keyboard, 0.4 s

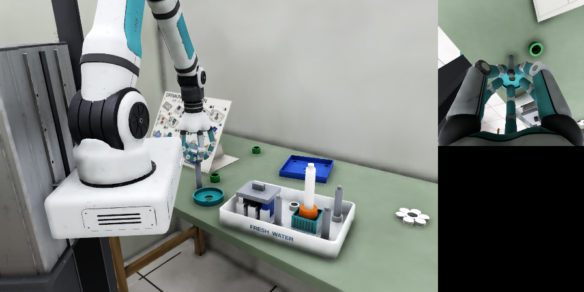R -88 387 993, 0 100 0, 84 0 -54, 32, tips 0 -24 147, 23 -8 147, 14 20 147, -14 19 146, -23 -7 146. Base. Camera 506, -1 34 94, 100 4 0

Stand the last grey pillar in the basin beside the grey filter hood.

> d1 f27 x1
